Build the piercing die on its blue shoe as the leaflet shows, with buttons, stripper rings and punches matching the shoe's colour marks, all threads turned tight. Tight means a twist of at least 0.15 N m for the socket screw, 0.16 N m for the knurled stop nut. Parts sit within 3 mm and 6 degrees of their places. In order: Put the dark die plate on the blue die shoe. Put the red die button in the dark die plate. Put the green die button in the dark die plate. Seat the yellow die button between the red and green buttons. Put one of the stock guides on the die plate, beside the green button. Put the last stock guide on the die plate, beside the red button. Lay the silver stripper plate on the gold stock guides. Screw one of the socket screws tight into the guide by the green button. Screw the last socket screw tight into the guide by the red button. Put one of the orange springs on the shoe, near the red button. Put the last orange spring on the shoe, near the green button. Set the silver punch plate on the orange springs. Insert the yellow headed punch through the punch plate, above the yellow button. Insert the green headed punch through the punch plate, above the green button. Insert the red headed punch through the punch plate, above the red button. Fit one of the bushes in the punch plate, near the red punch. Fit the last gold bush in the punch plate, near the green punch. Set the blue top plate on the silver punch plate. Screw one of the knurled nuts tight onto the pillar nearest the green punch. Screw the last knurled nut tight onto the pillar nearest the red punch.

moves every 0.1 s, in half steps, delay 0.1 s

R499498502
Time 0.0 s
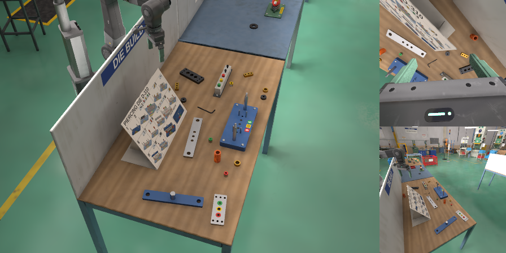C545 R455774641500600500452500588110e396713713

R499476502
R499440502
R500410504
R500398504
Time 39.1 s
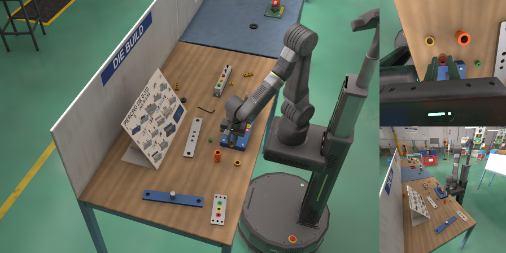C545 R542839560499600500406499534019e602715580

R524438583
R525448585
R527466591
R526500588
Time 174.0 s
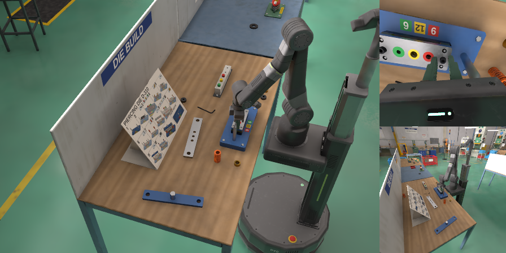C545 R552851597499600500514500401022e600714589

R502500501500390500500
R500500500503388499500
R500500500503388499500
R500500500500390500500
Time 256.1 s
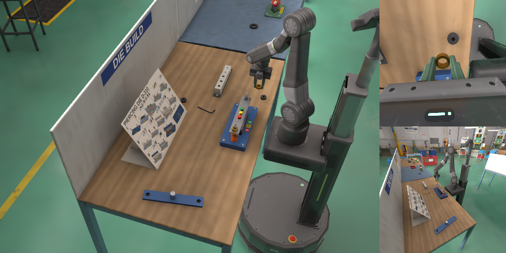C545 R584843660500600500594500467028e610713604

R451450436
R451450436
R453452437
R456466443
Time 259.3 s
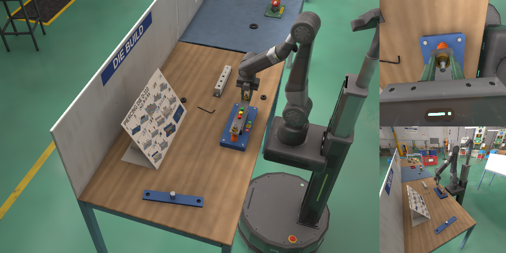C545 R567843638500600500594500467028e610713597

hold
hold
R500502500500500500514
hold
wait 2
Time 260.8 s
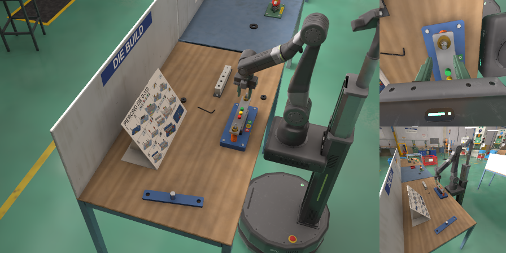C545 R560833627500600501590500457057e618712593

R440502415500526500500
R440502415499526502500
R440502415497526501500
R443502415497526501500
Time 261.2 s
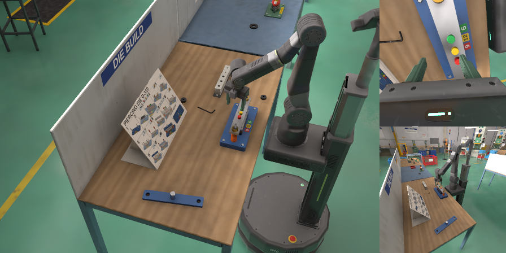C545 R547833609500600501580500440068e612713592

R440502415499526502500
R440506415499524502500
R442510416497524501500
R442514416498526499500
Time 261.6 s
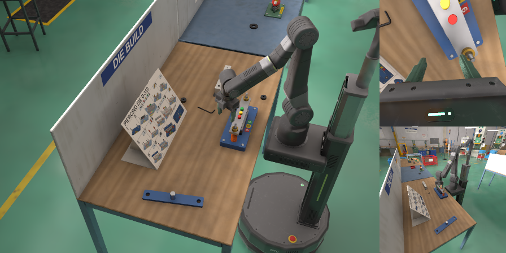C545 R534834591500600501568501426068e601714588

R442518416500526500500
R442522416499524502500
R443522417499524502500
R443520417499526502500
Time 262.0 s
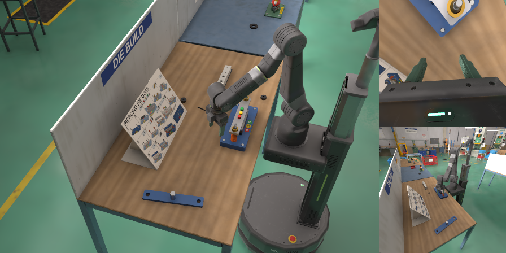C545 R521838572500600501552501415068e587718579

R443520417497524501500
R444520420497524501500
R444520420499524502500
R443518417500524500500
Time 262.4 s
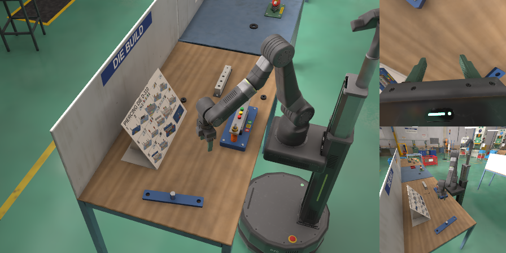C545 R510842556500600501538500407068e578723572

R443518417500524500500
R444518420499526502500
R446518421499526502500
R444518420497524501500
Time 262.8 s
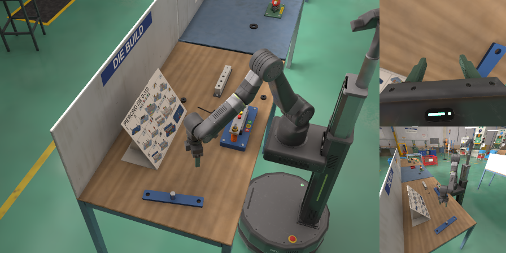C545 R496847536500600501517501401068e565734558

R444518420497524501500
R445518418499524502500
R447518419499524502500
R450518426499522502500
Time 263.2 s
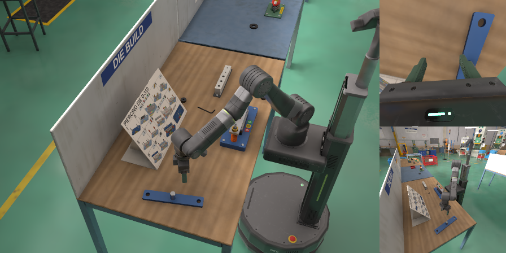C545 R485851520500600501501501400068e558743550

R456516436499520502500
R464516450500516500500
R477514464500510500500
R488510480499506502500
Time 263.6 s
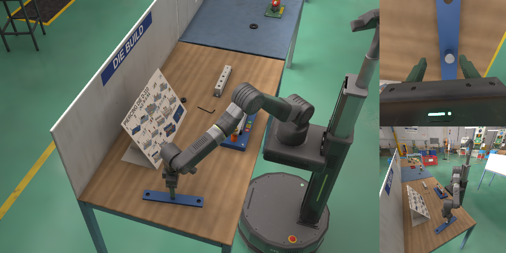C545 R474855505501600501485501401068e550756541

R497502494
hold
hold
hold
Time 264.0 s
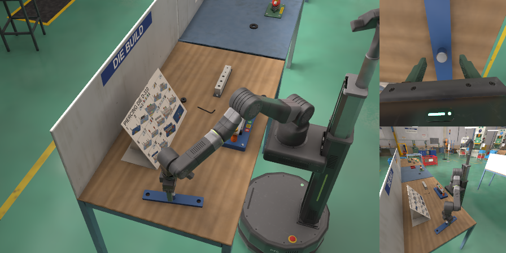C545 R472857503500600501483501402068e549759539

hold
R505496503
hold
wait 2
R503516502
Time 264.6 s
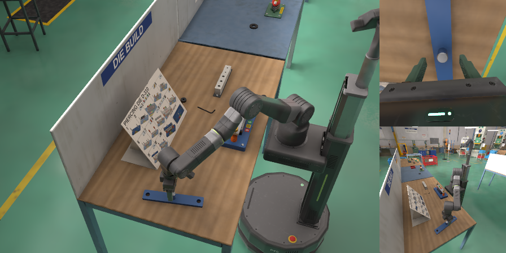C545 R473856503500600501483501402068e549759539

R503536502
R503546502
R505544503
R505532503
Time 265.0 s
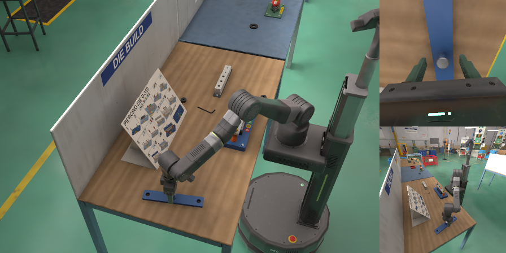C545 R473864503500600501483501402068e547762538

R503520502
hold
R502500501
hold
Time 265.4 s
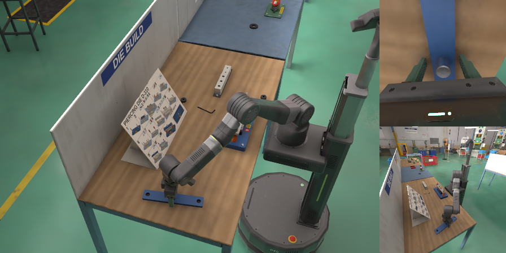C545 R473868503500600501483501402068e547764537

hold
R504498500500500500460
R504498500500500500460
R502498501500500500460
hold
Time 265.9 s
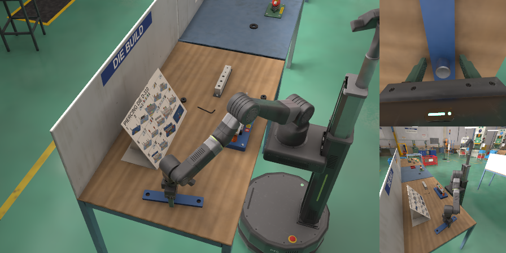C545 R474869503500600501483501402060e547764537

R502498501500500500460
R503498502500500500490
R503492502500500500490
R503480502500500500490
R513460514500496500500
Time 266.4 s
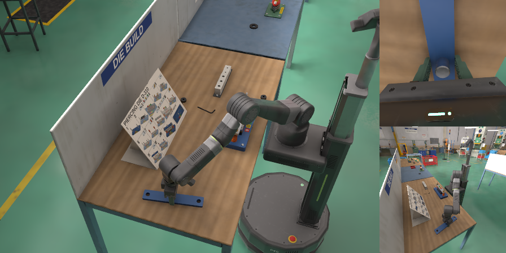C545 R474869503500600501483501402048e547763537

R527436534499488502500
R543422554499480502500
R554430567500474500500
R557442574500472500500
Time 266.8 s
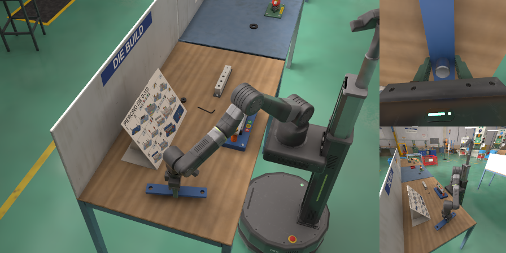C545 R480857512500600500494500400048e555749545

R561448576500474500500
R561446576500474500500
R561446576500472500500
R561446576501472498500
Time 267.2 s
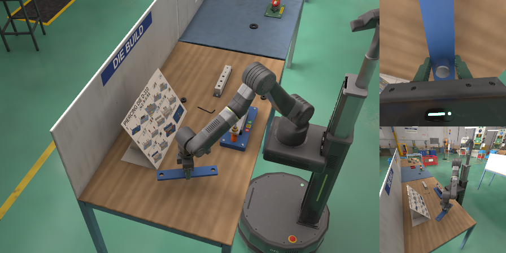C545 R493848528500600500516500401048e566734557

R559448575501474498500
R559448575500474500500
R560448577500474500500
R561448576500472500500
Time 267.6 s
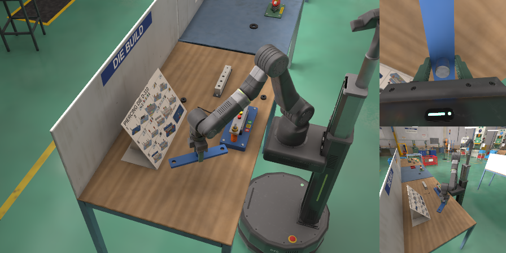C545 R506838544500600500536500407048e579723569

R561448576500472500500
R561454578500472500500
R562464581500472500500
R565476580500472500500
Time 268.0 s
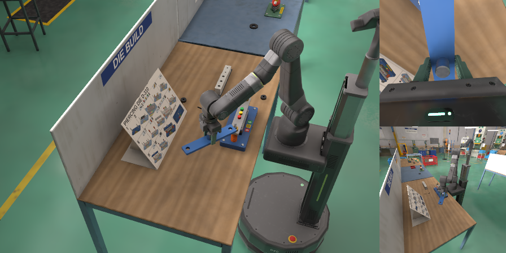C545 R517830559500600500553500415048e590718577

R565484580501472498500
R566488583501470498500
R565490585502470501500
R565490585502470501500
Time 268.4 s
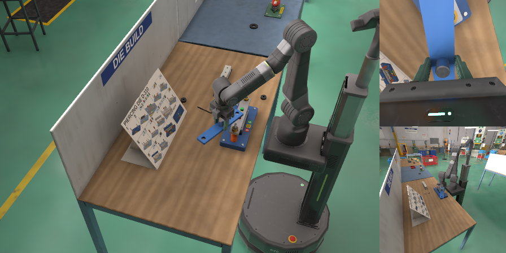C545 R533828579500600500573500432048e608713588

R564490582500470500500
R564490582500470500500
R566490583501470498500
R560492577501474498500
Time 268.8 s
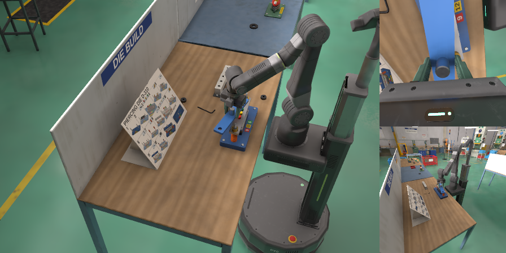C545 R547828597500600500587500451048e621712592

R550496565500478500500
R535502547502484501500
R520508530503490499500
R508508514
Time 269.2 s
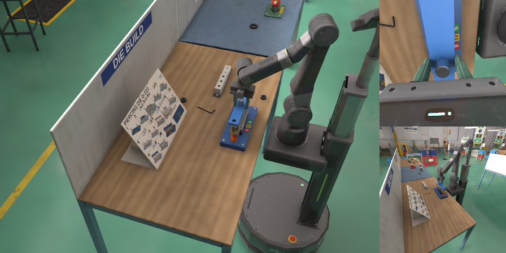C545 R556829609500600500593500464048e627712592

hold
hold
hold
hold
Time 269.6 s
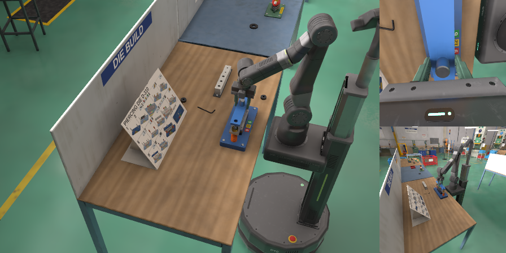C545 R557831611500600501594500466048e625712592

hold
R498494499
hold
R498494499
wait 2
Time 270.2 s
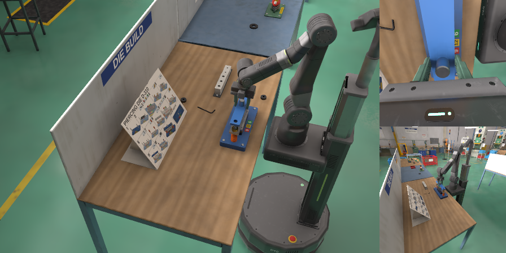C545 R557831611500600501594500466048e625712592

R501496498500498500500
R501498498
R500502500
R502504501
